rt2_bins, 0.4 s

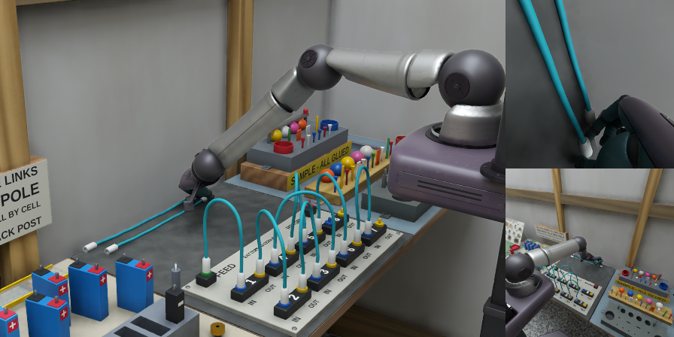R 747 -107 13, 1 -70 -71, 100 1 0, 10, tips 15 28 124, 15 63 125, 6 44 74, -10 40 66, -21 39 59. Base. Camera -260 1218 714, 51 -79 -35, -83 -55 3

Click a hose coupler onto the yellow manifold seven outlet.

0 128 128 128 128 128 128 220 128 128 128 127 130 128 128 128 128 128 128 128 128 128 128 128 128 128
